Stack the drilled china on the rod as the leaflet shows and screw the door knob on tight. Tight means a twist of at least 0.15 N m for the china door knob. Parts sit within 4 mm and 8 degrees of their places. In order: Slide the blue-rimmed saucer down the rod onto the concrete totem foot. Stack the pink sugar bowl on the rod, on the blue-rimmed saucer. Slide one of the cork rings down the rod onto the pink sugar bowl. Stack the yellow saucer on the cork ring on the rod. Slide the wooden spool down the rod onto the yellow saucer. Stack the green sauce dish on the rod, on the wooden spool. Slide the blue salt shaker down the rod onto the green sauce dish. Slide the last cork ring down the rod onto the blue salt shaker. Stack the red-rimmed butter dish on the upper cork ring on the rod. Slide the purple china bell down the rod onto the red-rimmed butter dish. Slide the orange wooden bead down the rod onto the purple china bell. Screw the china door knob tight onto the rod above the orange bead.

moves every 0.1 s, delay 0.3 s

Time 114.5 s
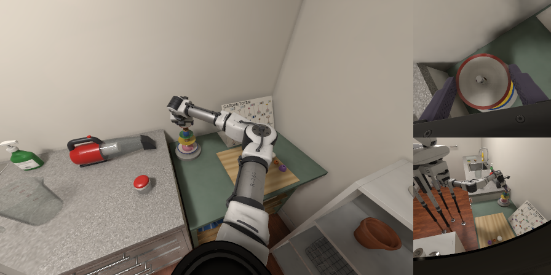C541 R465621416500581559600499502074e539573328 E514540

hold
R500500500500500500511
hold
hold
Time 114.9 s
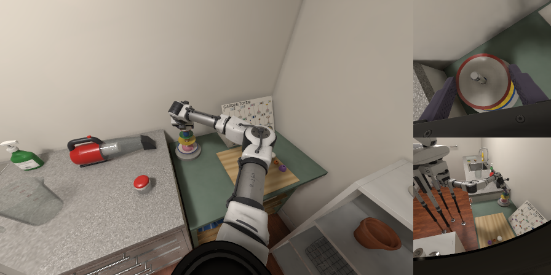C541 R465624416500581559600499502074e539574328 E514540

hold
hold
hold
hold
hold
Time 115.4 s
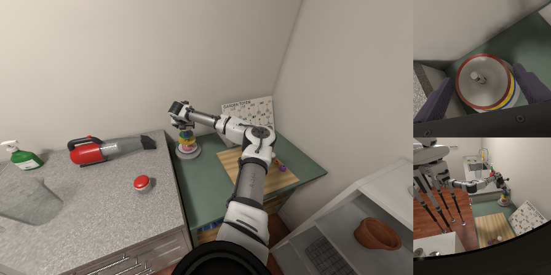C541 R465624416500581559600499502085e539574328 E514540

R500494492
R502487484499500500473
R510483477
R520484476499501500500
R536491480499502500500
R548498485499503500500e536495477
